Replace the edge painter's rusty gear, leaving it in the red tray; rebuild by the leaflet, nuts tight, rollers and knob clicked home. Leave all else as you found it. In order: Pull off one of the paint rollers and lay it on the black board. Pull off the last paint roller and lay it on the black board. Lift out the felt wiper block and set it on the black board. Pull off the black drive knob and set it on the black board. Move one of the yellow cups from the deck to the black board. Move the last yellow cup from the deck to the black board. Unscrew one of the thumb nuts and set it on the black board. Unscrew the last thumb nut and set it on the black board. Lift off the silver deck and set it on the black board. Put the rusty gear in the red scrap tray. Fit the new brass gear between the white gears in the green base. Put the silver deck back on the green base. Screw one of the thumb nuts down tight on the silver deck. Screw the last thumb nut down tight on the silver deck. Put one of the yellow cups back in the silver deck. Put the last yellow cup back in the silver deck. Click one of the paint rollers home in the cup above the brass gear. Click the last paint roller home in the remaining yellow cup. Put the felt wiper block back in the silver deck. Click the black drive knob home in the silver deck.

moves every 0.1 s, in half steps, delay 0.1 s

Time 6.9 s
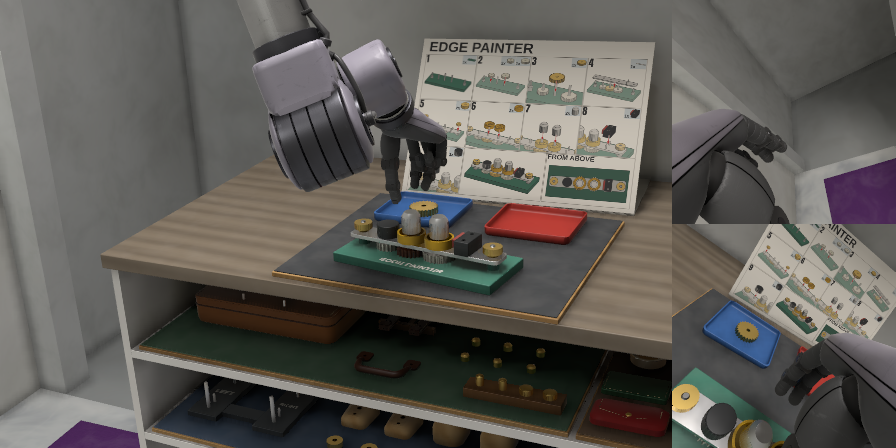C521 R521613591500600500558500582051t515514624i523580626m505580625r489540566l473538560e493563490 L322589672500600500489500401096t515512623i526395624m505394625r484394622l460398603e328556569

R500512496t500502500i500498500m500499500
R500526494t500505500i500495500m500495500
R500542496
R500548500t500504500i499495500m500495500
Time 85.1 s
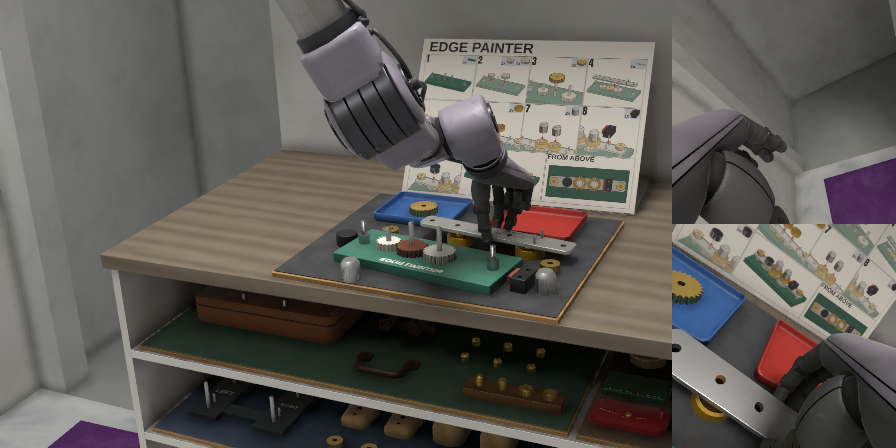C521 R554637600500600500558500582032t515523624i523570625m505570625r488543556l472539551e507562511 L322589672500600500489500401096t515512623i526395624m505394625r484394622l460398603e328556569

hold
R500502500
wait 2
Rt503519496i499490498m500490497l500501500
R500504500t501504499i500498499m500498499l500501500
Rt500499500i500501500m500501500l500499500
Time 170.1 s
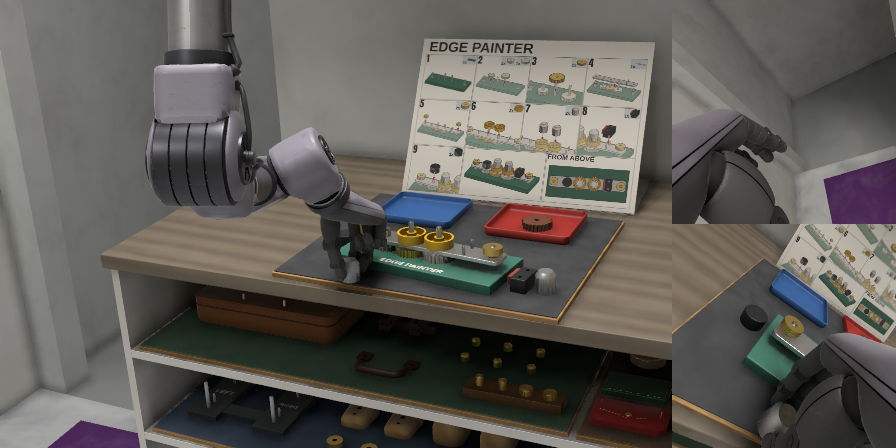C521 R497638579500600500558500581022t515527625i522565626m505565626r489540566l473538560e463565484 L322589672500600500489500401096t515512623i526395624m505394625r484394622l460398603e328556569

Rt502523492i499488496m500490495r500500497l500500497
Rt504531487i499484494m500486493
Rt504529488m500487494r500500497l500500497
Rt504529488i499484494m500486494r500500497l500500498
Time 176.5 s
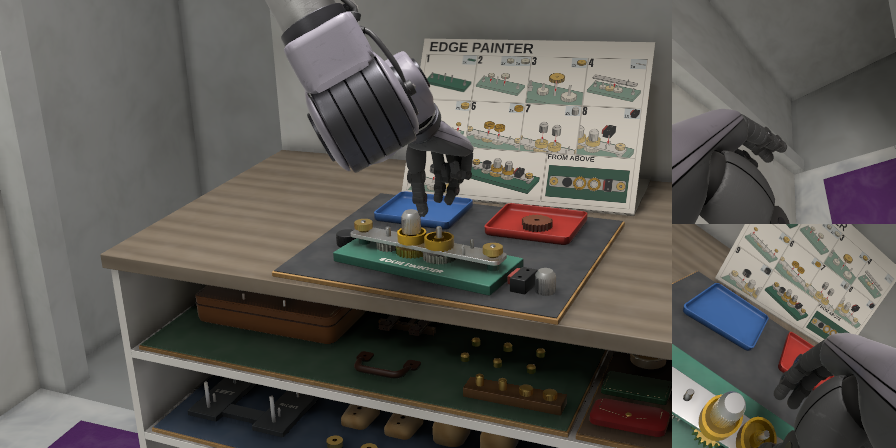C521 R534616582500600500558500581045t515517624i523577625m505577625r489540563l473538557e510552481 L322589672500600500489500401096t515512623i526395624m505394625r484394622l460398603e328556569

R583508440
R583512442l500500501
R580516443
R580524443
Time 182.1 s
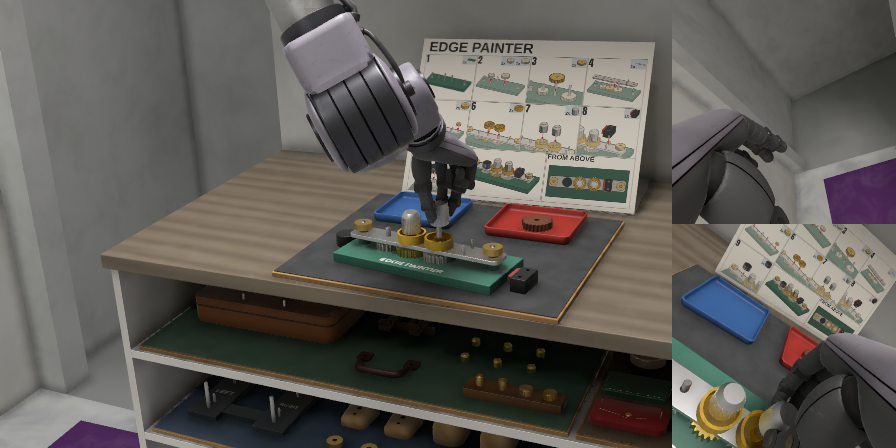C521 R531620584500600500558500581019t515531623i522565625m505565624r488543555l472540551e504556484 L322589672500600500489500401096t515512623i526395624m505394625r484394622l460398603e328556569

R500508500
R500508500
R500508500
R499508497
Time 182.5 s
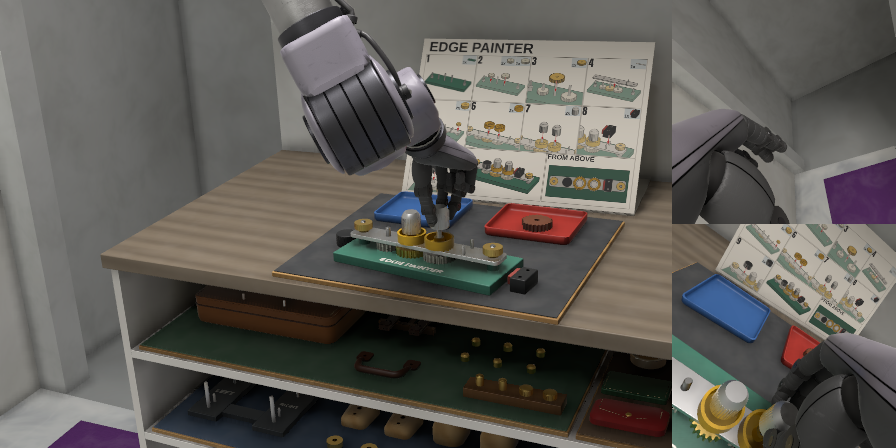C521 R531621584500600500558500581018t515531623i522564625m505564624r488543555l472540551e503557484 L322589672500600500489500401096t515512623i526395624m505394625r484394622l460398603e328556569

hold
hold
R499502497
R499496497
R499492497
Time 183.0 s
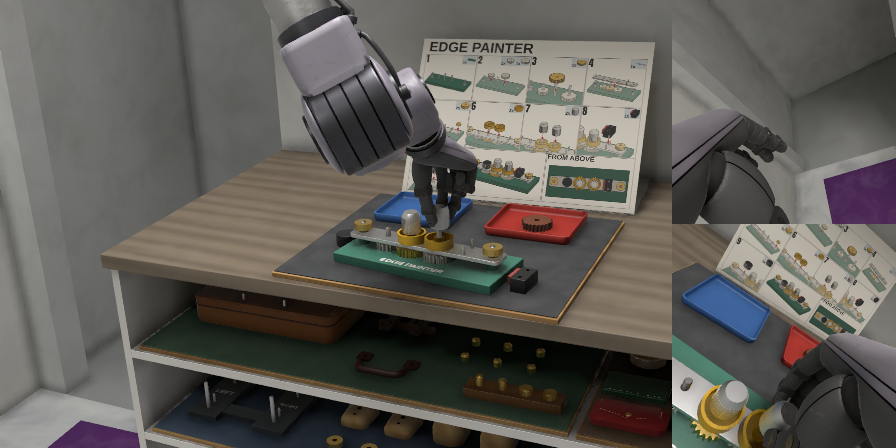C521 R531621584500600500558500581018t515531623i522564625m505565624r488543555l472540551e503557484 L322589672500600500489500401096t515512623i526395624m505394625r484394622l460398603e328556569

R500488500
hold
hold
R500498500
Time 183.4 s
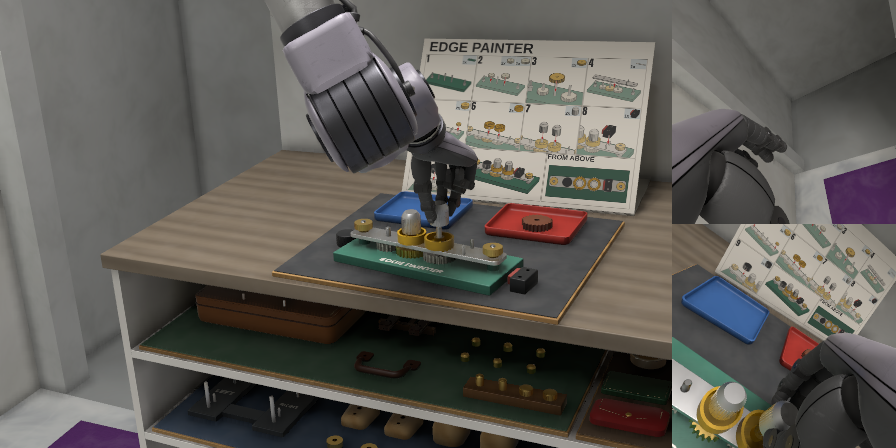C521 R531620584500600500558500581018t515531623i522564625m505565624r488543555l472540551e504556484 L322589672500600500489500401096t515512623i526395624m505394625r484394622l460398603e328556569

hold
hold
R501504503
R501508503
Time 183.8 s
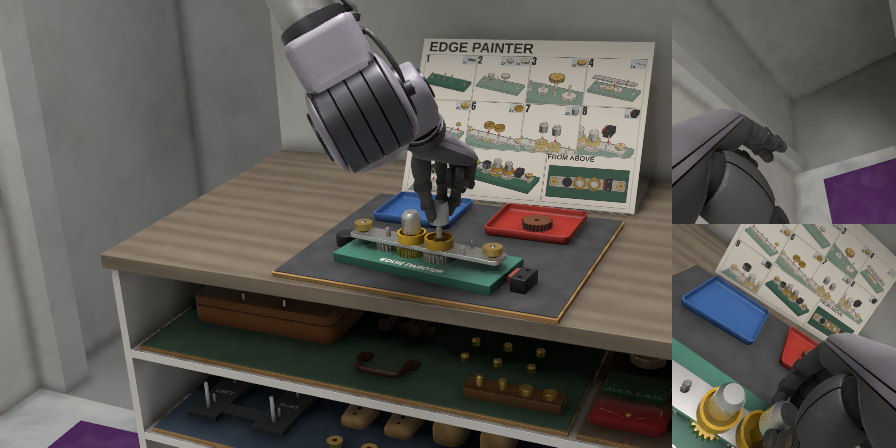C521 R531620583500600500558500581018t515531623i522564625m505565624r488543555l472540551e504556484 L322589672500600500489500401096t515512623i526395624m505394625r484394622l460398603e328556569

R501510503
R500508500
R498506499
R496502499
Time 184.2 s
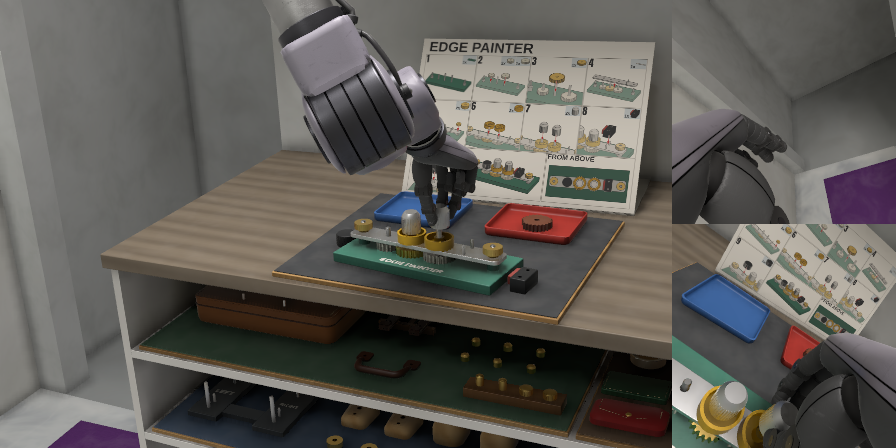C521 R531621584500600500558500581018t515531623i522564625m505565624r488543555l472540551e503557485 L322589672500600500489500401096t515512623i526395624m505394625r484394622l460398603e328556569

hold
R497502497
R500502496
hold
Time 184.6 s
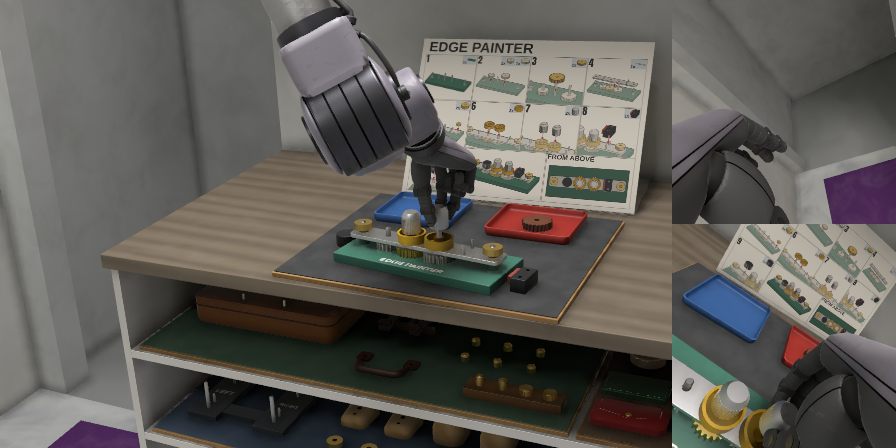C521 R531622584500600500558500581018t515531623i522564625m505565624r488543555l472540551e502557484 L322589672500600500489500401096t515512623i526395624m505394625r484394622l460398603e328556569

R503500497
R503500499
hold
R504500501
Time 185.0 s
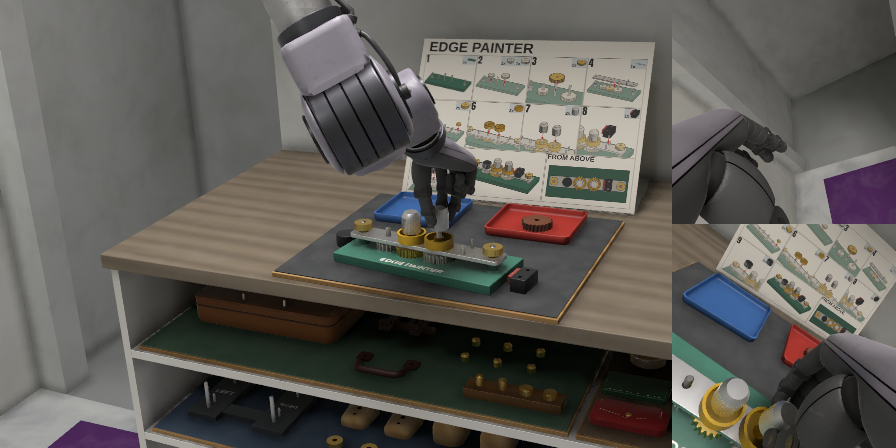C521 R531622583500600500558500581018t516531623i522564625m505565624r488543555l472540551e503557484 L322589672500600500489500401096t515512623i526395624m505394625r484394622l460398603e328556569

R503500503
R500500504
R499500502
R500500500
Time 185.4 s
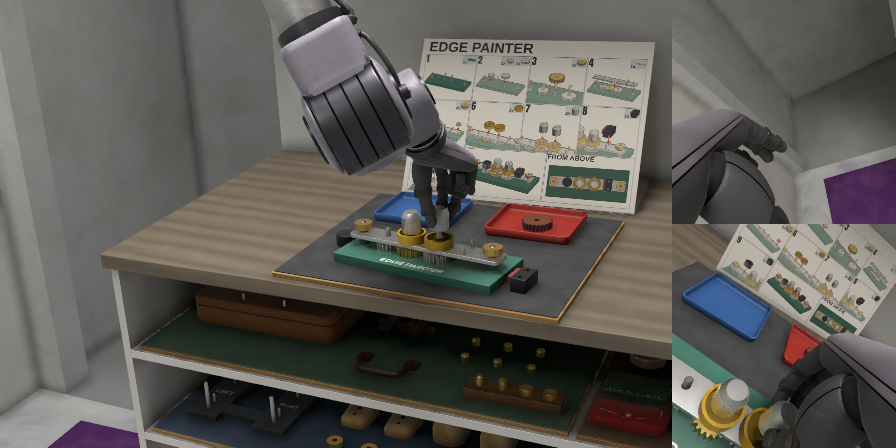C521 R531622584500600500558500581018t516531623i522564625m505564624r488543555l472540551e503557484 L322589672500600500489500401096t515512623i526395624m505394625r484394622l460398603e328556569

R501502498
R500504500
Rt502527489m500488495
hold
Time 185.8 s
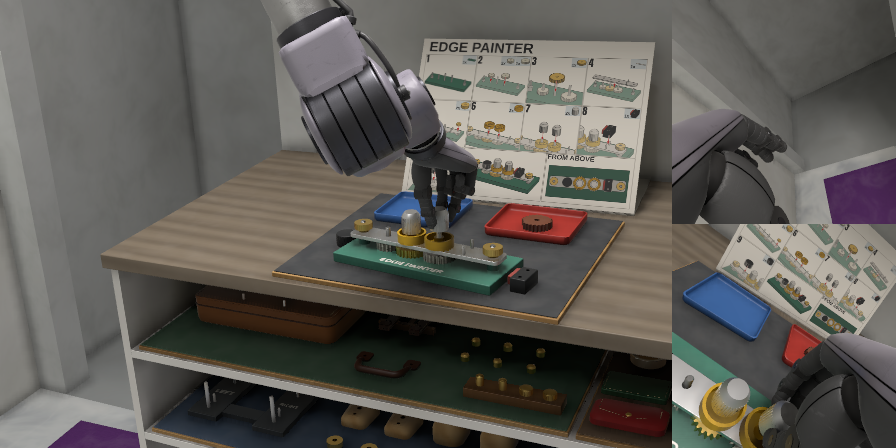C521 R531622584500600500558500581018t516531623i522564625m505565624r488543555l472540551e502557484 L322589672500600500489500401096t515512623i526395624m505394625r484394622l460398603e328556569

hold
R500506500t504535483i499482494m500483493
R500514500t504537481i499481493m500482492
R500514500t505537481
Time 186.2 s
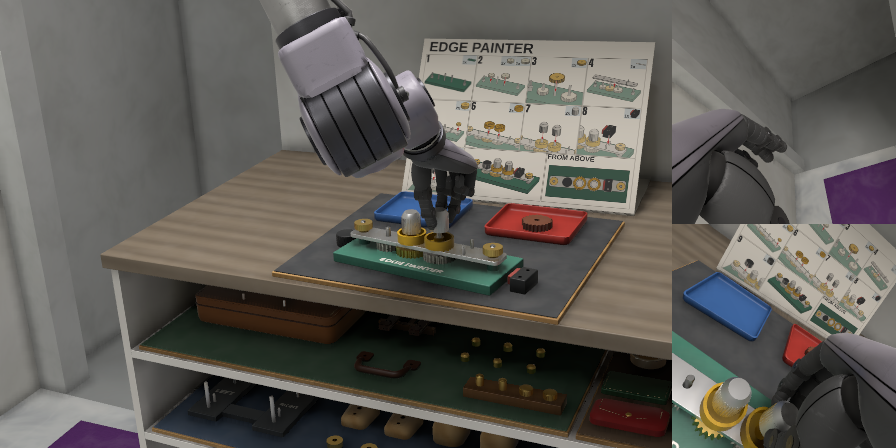C521 R531623584500600500558500581018t515532623i522564625m505565625r488543555l472540551e501558485 L322589672500600500489500401096t515512623i526395624m505394625r484394622l460398603e328556569

R502512501i498480493
R503512499
R503516499
R501520498
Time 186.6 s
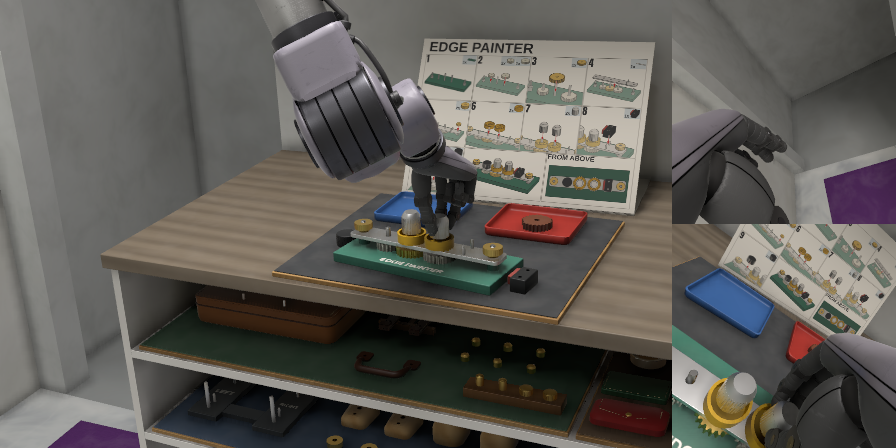C521 R531625584500600500558500581018t514532623i522564625m505565624r488543555l472540551e500558485 L322589672500600500489500401096t515512623i526395624m505394625r484394622l460398603e328556569

R501524498
R501516496
R501506496
R501496496
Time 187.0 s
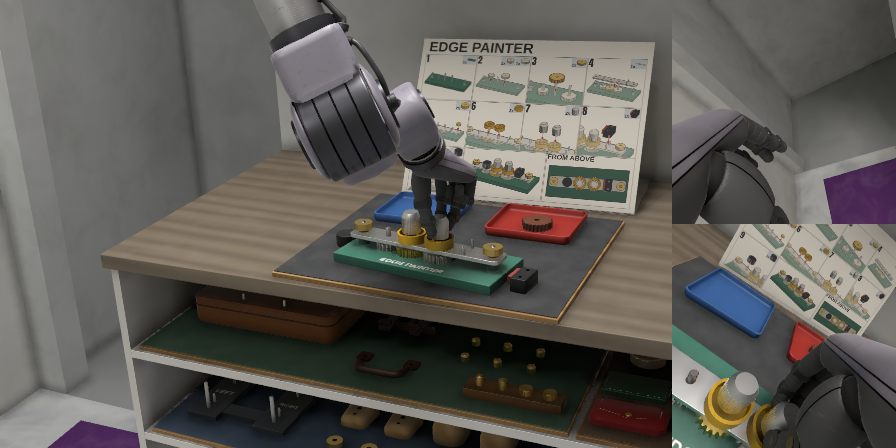C521 R531626584500600501558499581017t515530623i522562624m505563623r488543555l472540551e500559486 L322589672500600500489500401096t515512623i526395624m505394625r484394622l460398603e328556569

R501490496
R501490496
hold
hold
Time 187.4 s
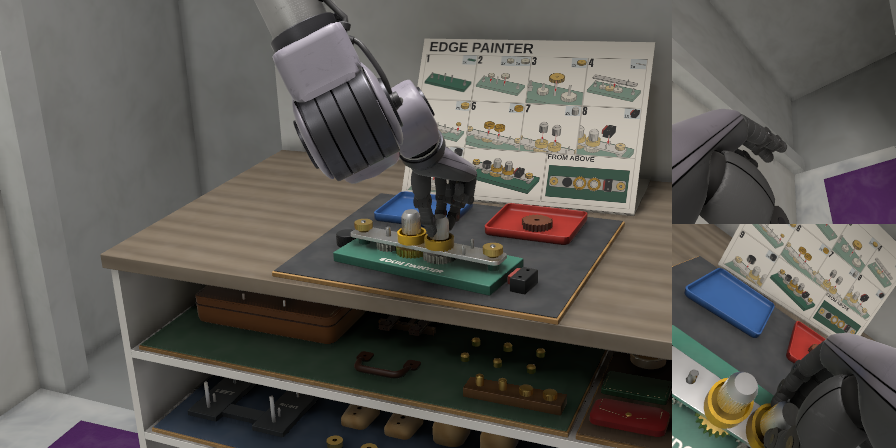C521 R531625584500600500558500581017t515531623i522563625m505564624r488543555l472540551e501559485 L322589672500600500489500401096t515512623i526395624m505394625r484394622l460398603e328556569

R503496499t503529488i499485494m500486494
R503498499t501510497i500495498m500495498
Rt500499500i500501500m500501500
hold
R501488498i500501500m500501500
R501478498t500500499
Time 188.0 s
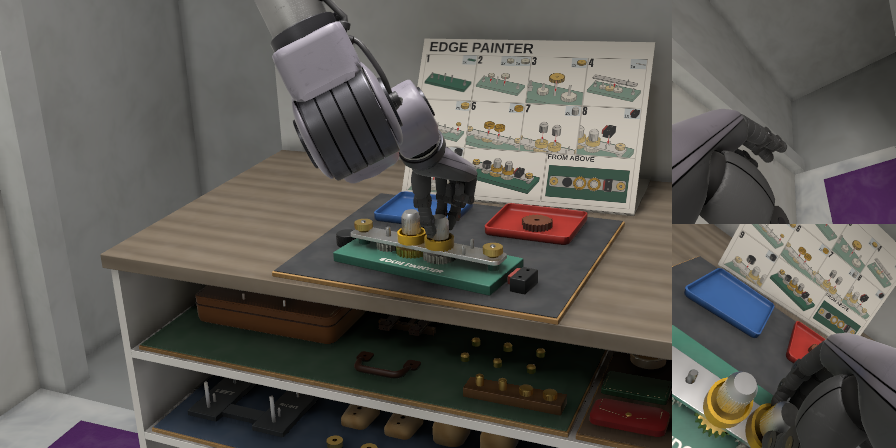C521 R531625584500600500558500581022t515529624i522565625m505566624r488543555l472540551e501558485 L322589672500600500489500401096t515512623i526395624m505394625r484394622l460398603e328556569

R501464498t500498500i500502500m500502500
R506458496t500497500i500502500m500503500r500500501
R527466480t500493500i501506500m500507500r500498505l500498504
R552480465t500491501i501508500m500510501r500497506l500499504
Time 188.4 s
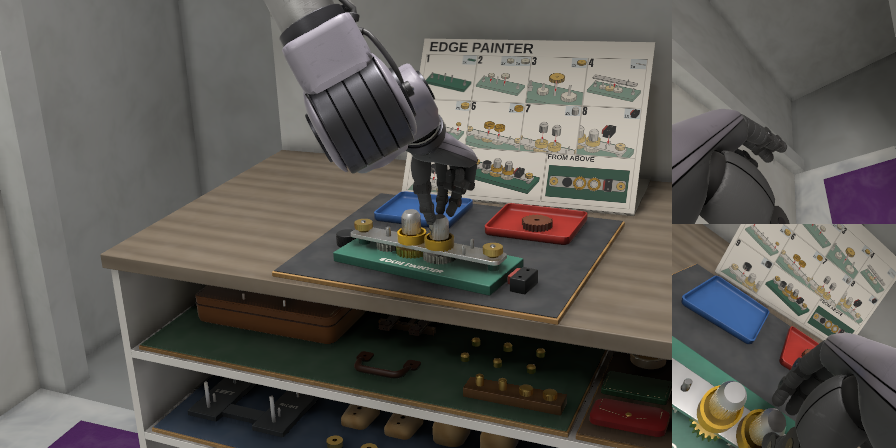C521 R531619583500600500558500581026t515527623i522568625m505569625r488543556l472540551e505556483 L322589672500600500489500401096t515512623i526395624m505394625r484394622l460398603e328556569

R573496449t500489501i501510500m500511501r500498506l500499505
R584510443i501508500m500508500r500500505l500499504
R585528441t500495500m500503500r500500504l500499504
R579540445
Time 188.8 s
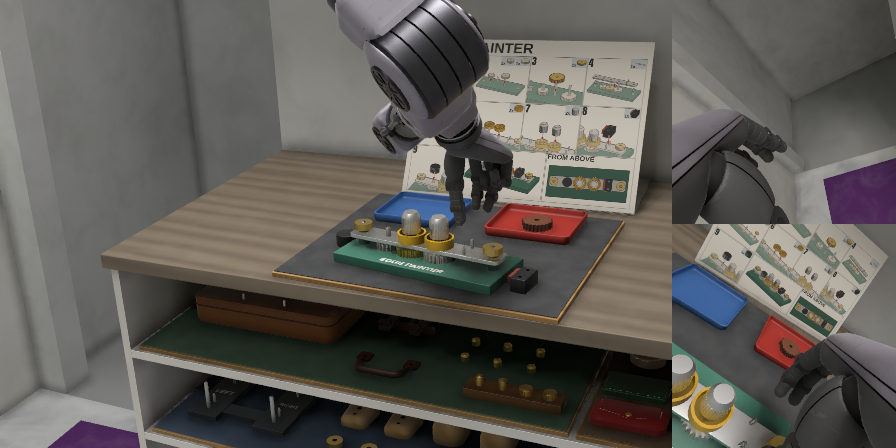C521 R544617574500600500558500581049t515515624i523579625m505581625r489540563l473538557e522539478 L322589672500600500489500401096t515512623i526395624m505394625r484394622l460398603e328556569

R560550455m500499500
R542554469
R521550485
R507536494
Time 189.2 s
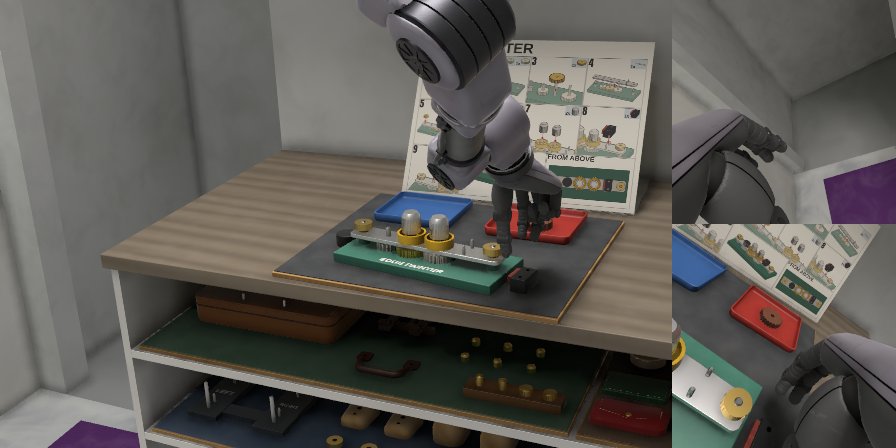C521 R558628564500600500558500581052t515513624i524580625m505581625r489540566l473538559e524538478 L322589672500600500489500401096t515512623i526395624m505394625r484394622l460398603e328556569

R501520498
hold
hold
hold
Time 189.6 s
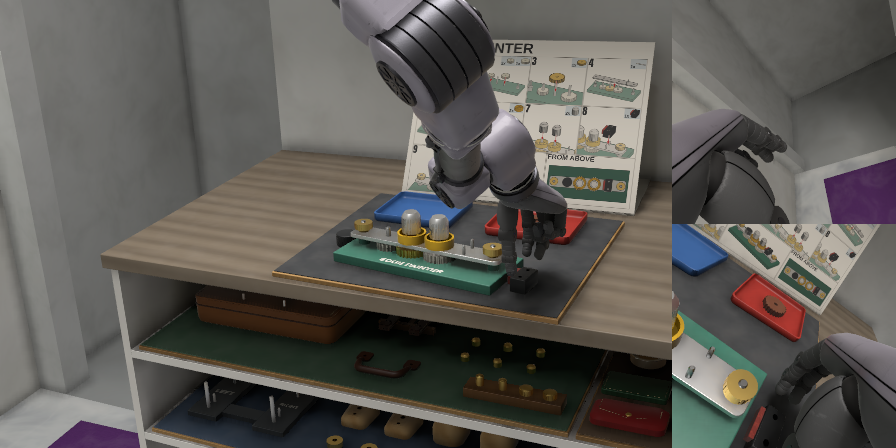C521 R558632564500600500558500581052t515513624i524580625m505581625r489540566l473538559e521541478 L322589672500600500489500401096t515512623i526395624m505394625r484394622l460398603e328556569

R501512498
R501524496500498500500
R501532498
R500528500t500502500i500498500m500498500
R500520500t500505500i500495500m500495500
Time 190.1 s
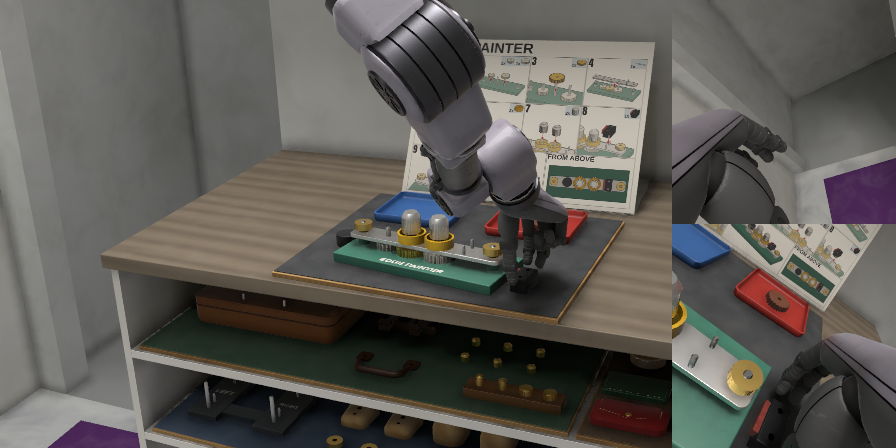C521 R559636563500600500558500582052t515513624i524580625m505581625r489540566l473538559e519544479 L322589672500600500489500401096t515512623i526395624m505394625r484394622l460398603e328556569

R500510500m500495500
Rt500504500i500495500m500495500
R500500500t500504500i500495500m500495500
Rt500499500i500495500m500495500
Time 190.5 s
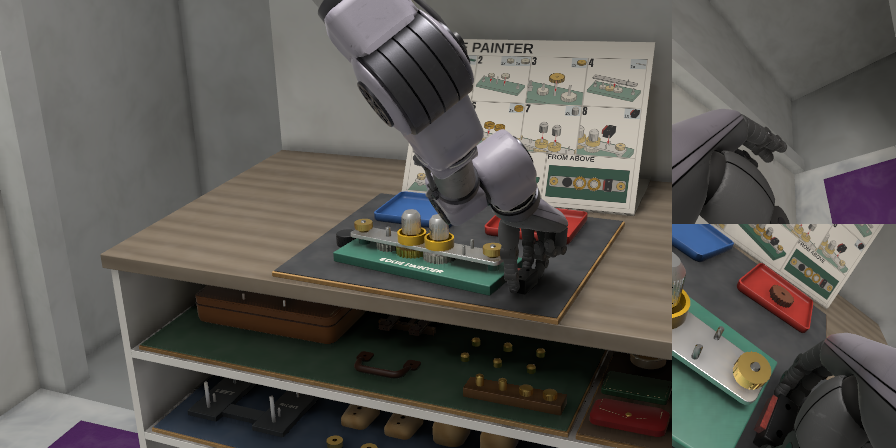C521 R559639563500600500558500582043t515518624i523575625m505575625r489540566l473538559e517546481 L322589672500600500489500401096t515512623i526395624m505394625r484394622l460398603e328556569

Rt500504500i500499500m500498500
R500500500t501514498i500496499m500496498r500501498l500500498
Rt502523495i499493498m500493497r500500497
R502500501t502522495i499491498m500491497r500500497l500500497
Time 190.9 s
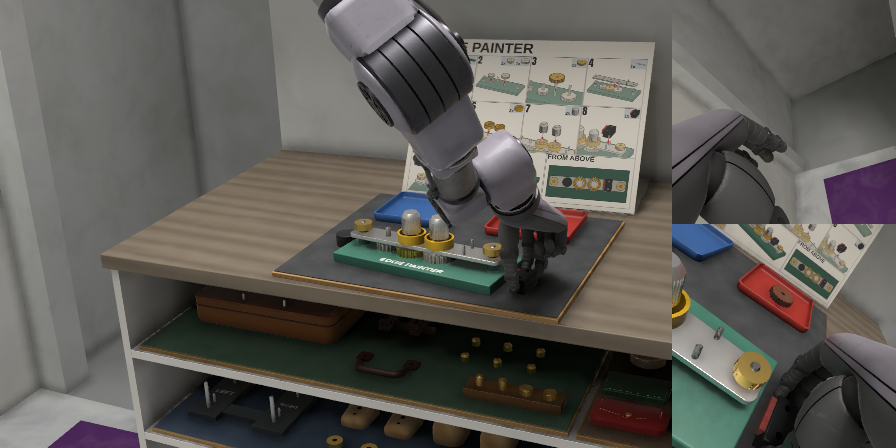C521 R559639563500600500558500582040t515519624i523574625m505574625r489540564l473538558e517546481 L322589672500600500489500401096t515512623i526395624m505394625r484394622l460398603e328556569

Rt502522495i499488498m500488497r500500497
Rr500500497l500500498
Rr500500497l500500498
R500498500r500501497l500500498
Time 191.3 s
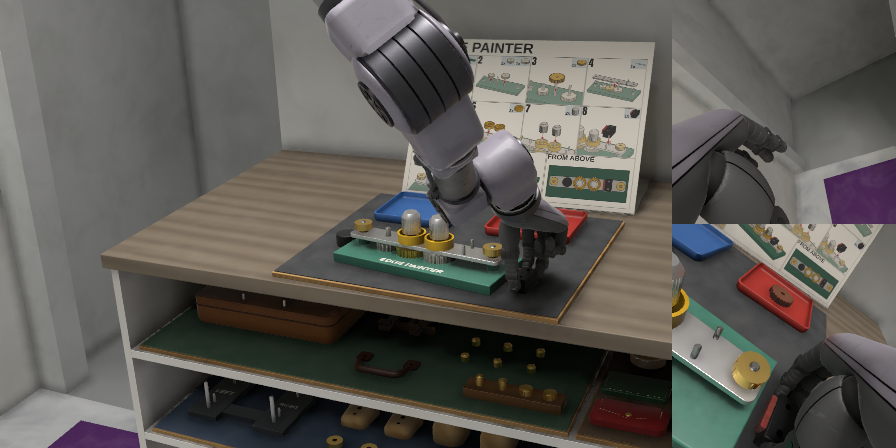C521 R559639563500600500558500582038t515520624i523573625m505573625r489540560l473538555e517546481 L322589672500600500489500401096t515512623i526395624m505394625r484394622l460398603e328556569

R500494500
R500490500r500501498l500501498
R500482500
R499466502
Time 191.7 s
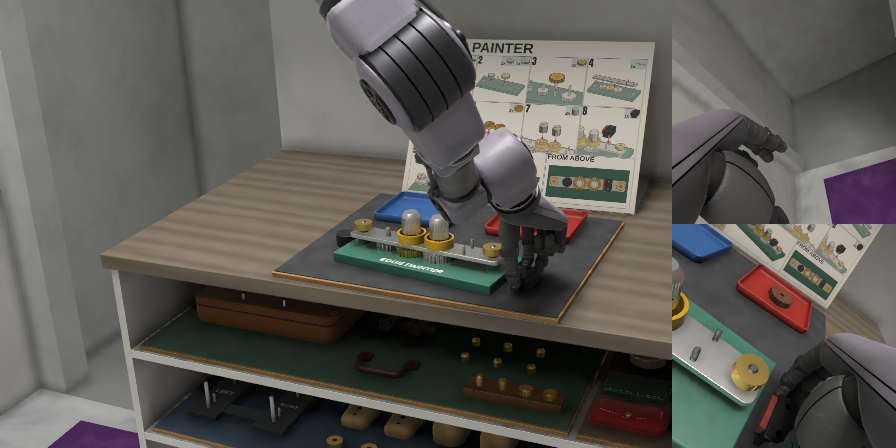C521 R559637563500600500558500582038t515520624i523573625m505573625r488541557l473539553e518545480 L322589672500600500489500401096t515512623i526395624m505394625r484394622l460398603e328556569

R496450505m500489497r500501499l500501498
R485432511
R471420521
R449430538
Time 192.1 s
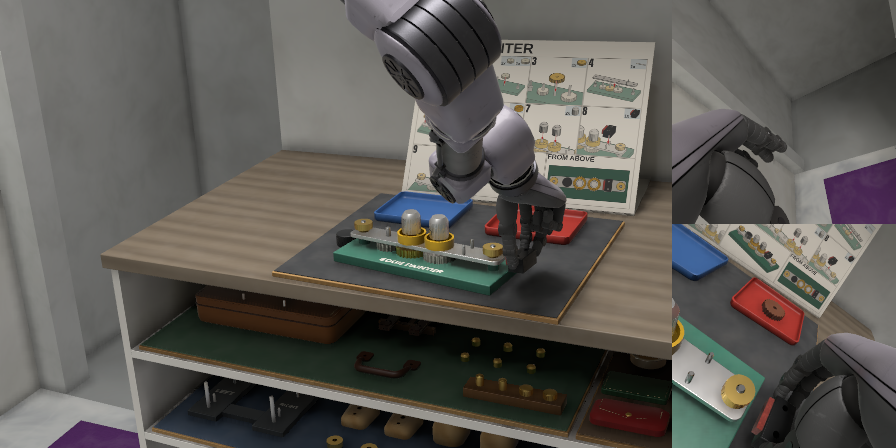C521 R557626565500600500558500582038t515520624i523573625m505573625r488542556l472540551e527534477 L322589672500600500489500401096t515512623i526395624m505394625r484394622l460398603e328556569

R430450552
R430490552
R443520542
R465534525
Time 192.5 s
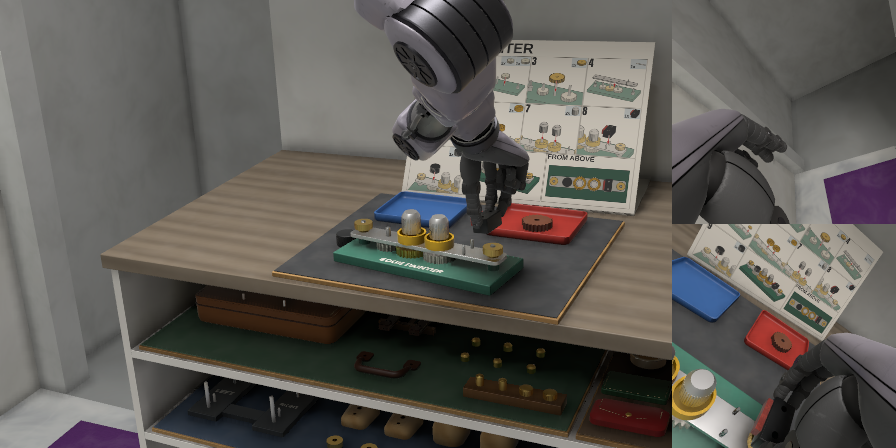C521 R544619575500600500558500582038t515520624i523573625m505573625r488542556l472540551e519543479 L322589672500600500489500401096t515512623i526395624m505394625r484394622l460398603e328556569

R485532511
R497520503
hold
hold
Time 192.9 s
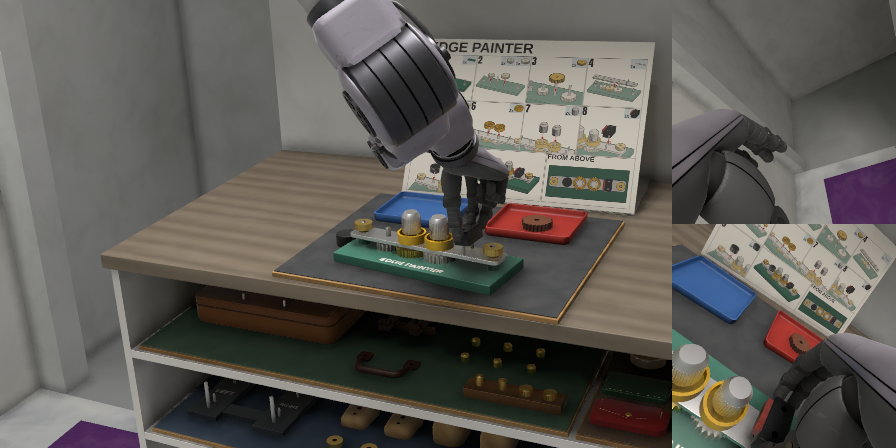C521 R541624577500600500558500582038t515520624i523573625m505573625r488542556l472540551e513549480 L322589672500600500489500401096t515512623i526395624m505394625r484394622l460398603e328556569

R500500500500502500500
R500500500
hold
hold
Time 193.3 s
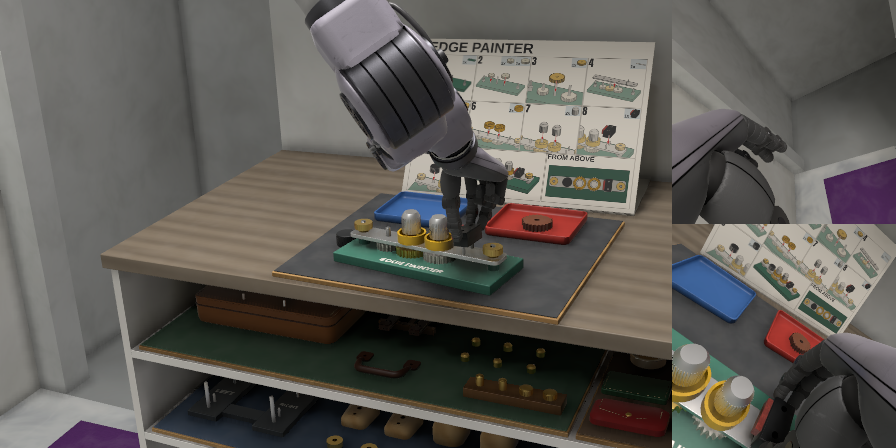C521 R541624577500600500558500581038t515520624i523573625m505573625r488542556l472540551e512549481 L322589672500600500489500401096t515512623i526395624m505394625r484394622l460398603e328556569

R501496498500498500500
R501494498
R501498498500498500500
R500504500
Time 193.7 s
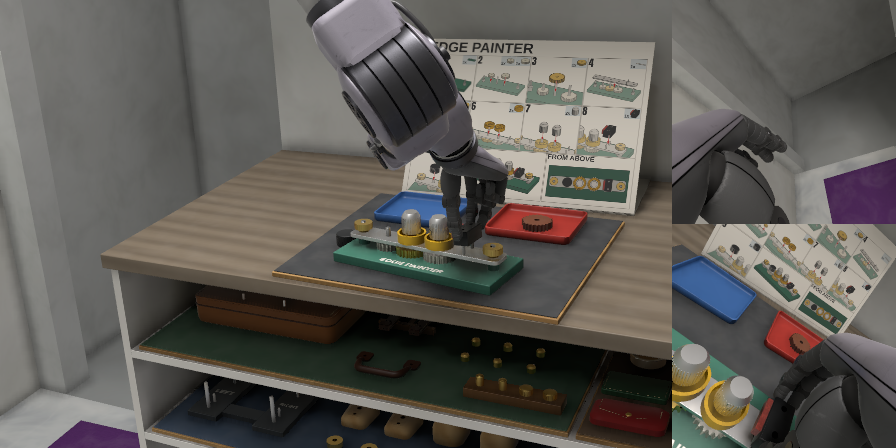C521 R541623577500600500558500582038t515520624i523573625m505573625r488542556l472540551e513549480 L322589672500600500489500401096t515512623i526395624m505394625r484394622l460398603e328556569

R498508499
R500508500
hold
hold
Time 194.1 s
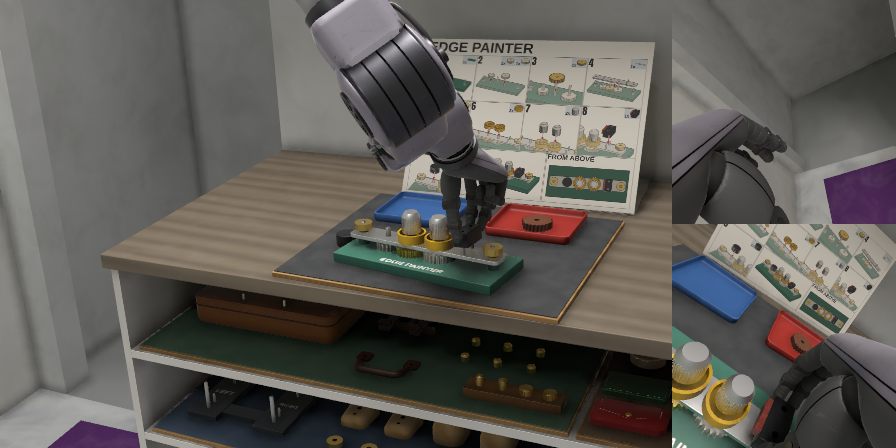C521 R541625577500600500557500582038t515520624i523573625m505573625r488542556l472540551e512549480 L322589672500600500489500401096t515512623i526395624m505394625r484394622l460398603e328556569

hold
hold
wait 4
R499508497
R499514497t501516497i499491499m500492498
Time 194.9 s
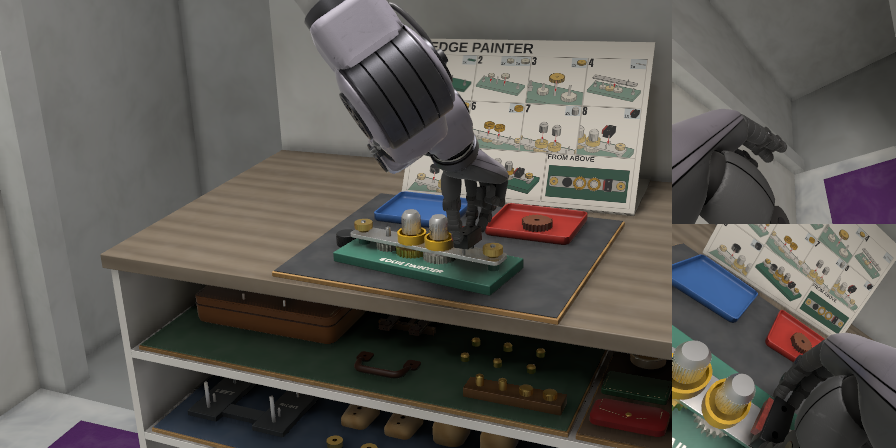C521 R541625577500600500557500582038t515520624i523573625m505573625r488542556l472540551e512549480 L322589672500600500489500401096t515512623i526395624m505394625r484394622l460398603e328556569

R498514499t500505499i500497499m500497499
R499512497t500499500i500500499m500500499
Ri500501500m500501500
R501502498t500499500
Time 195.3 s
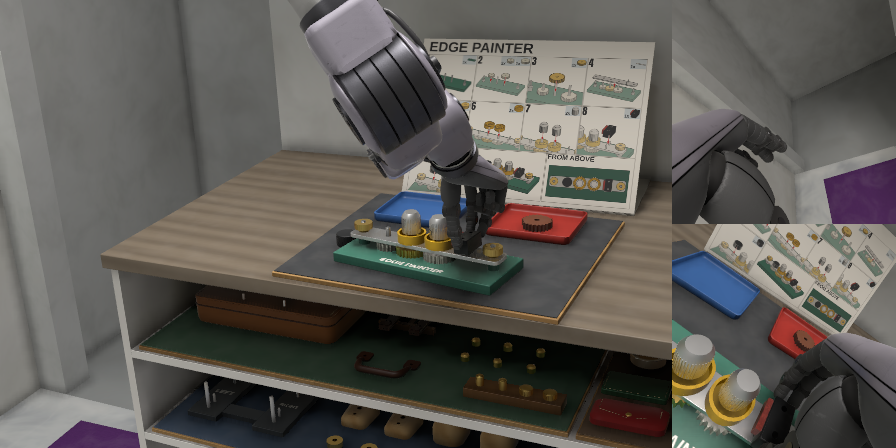C521 R541627577500600500557500582042t515519624i523575625m505575625r488542556l472540551e510551481 L322589672500600500489500401096t515512623i526395624m505394625r484394622l460398603e328556569

R500496500t500499500i500500501
R500490500t500497500i500502500m500502500
R500484500t500494500i501506500m500506500r500499503l500499502
R497478501t500499500i500501500m500502500r500498505l500499504
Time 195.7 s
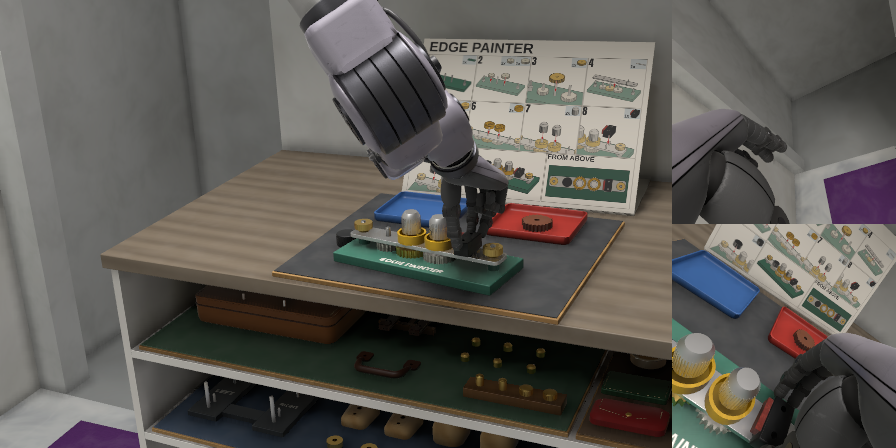C521 R541626577500600500557500582046t515516624i523577626m505577626r488542556l472540551e512550481 L322589672500600500489500401096t515512623i526395624m505394625r484394622l460398603e328556569

R484472513t500498500i500502500m500502500r500499505l500499504
R468470528r500499505l500499505
R446476546r500499504l500499504
R427484560r500499503l500499504
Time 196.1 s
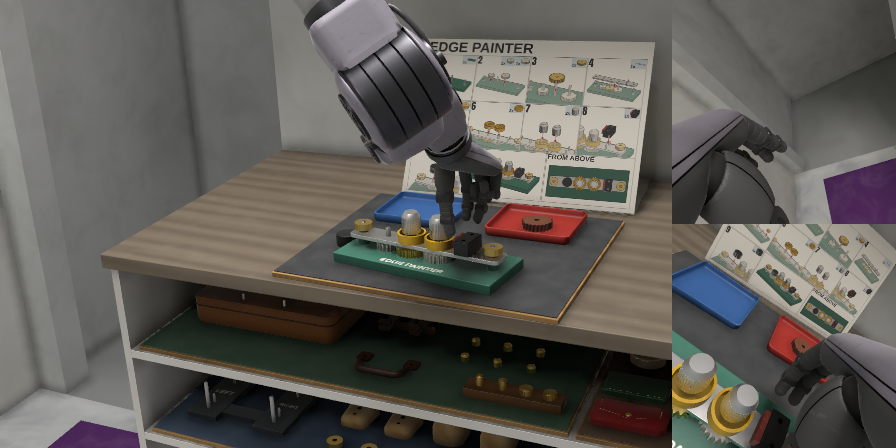C521 R538621579500600500557500582051t515514624i523580626m505580626r489541562l473538556e511551481 L323589672500600500489500401096t515512623i526395624m505394625r484394622l460398603e328556569

R415492570r500500502
R412498573
R412506573
R410512570500502500500
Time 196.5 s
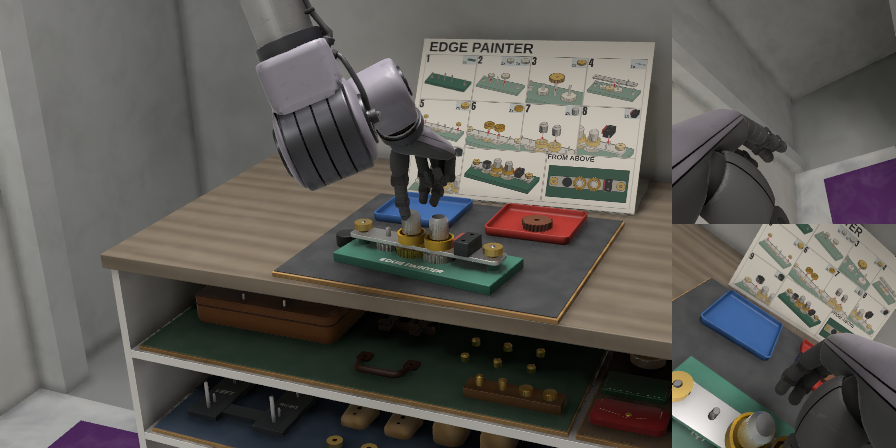C521 R520619594500600500557500582052t515513624i524580626m505580626r489540566l473537559e485567496 L322589672500600500489500401096t515512623i526395624m505394625r484394622l460398603e328556569

R410522572
R415530570
R431538557
R448544540
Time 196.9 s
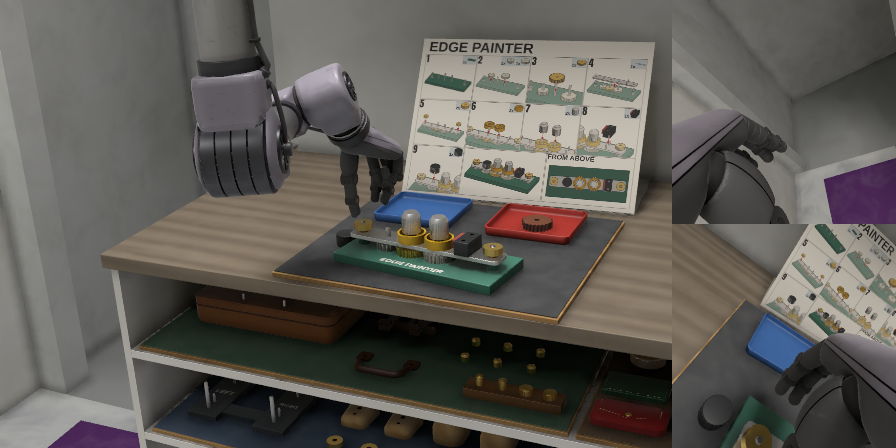C521 R502624609500600500558500581052t515513624i524580626m505580626r489540566l473537559e465571512 L322589672500600500489500401096t515512623i526395624m505394625r484394622l460398603e328556569

R470542523
R485534511
R497518503
R500508500
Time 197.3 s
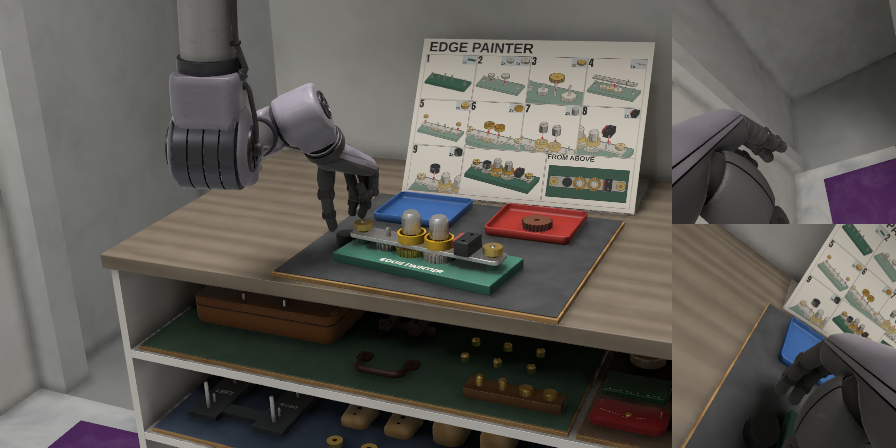C521 R496632613500600500558500581052t515513624i524580626m505580626r489540566l473537559e461571516 L322589672500600500489500401096t515512623i526395624m505394625r484394622l460398603e328556569

hold
hold
R500500500
hold
R499500502
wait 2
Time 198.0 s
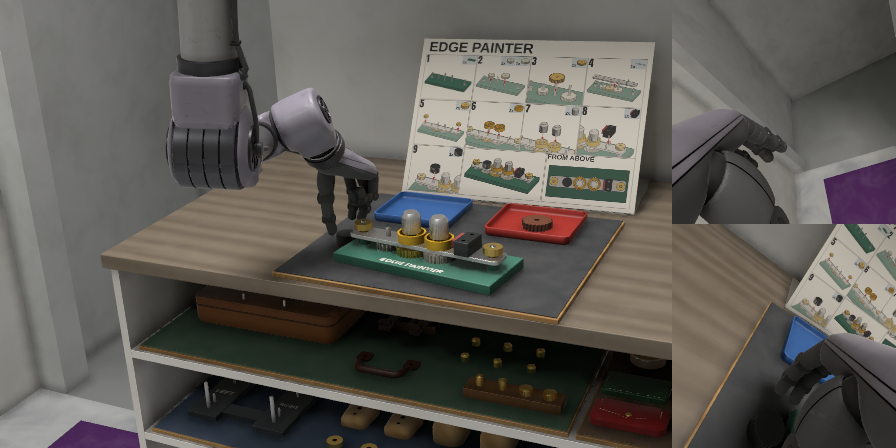C521 R496632614500600500558500581052t515513624i524580626m505580626r489540566l473537559e462571516 L322589672500600500489500401096t515512623i526395624m505394625r484394622l460398603e328556569

hold
R501512498t500502500i500498500m500498500
R501524498t500505500i499495500m500494500
R501530498i499495500
R500528500t500505500i499494500m500495500
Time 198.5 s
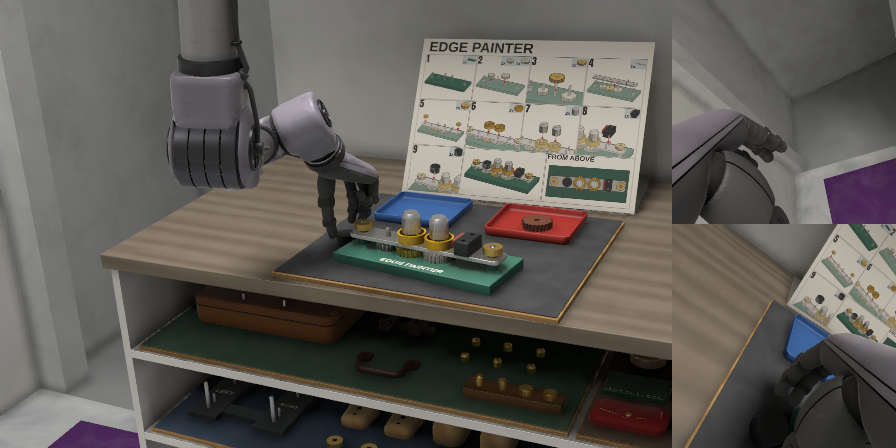C521 R496635614500600500558500581048t515515624i523578626m505578626r489540566l473537559e462571516 L322589672500600500489500401096t515512623i526395624m505394625r484394622l460398603e328556569

R500518500t500504500i499494500m500494500
R500510500t500504500i499493500m500494500
Rt500504500i499493500m500494500
Rt500504500i499493500m500494500
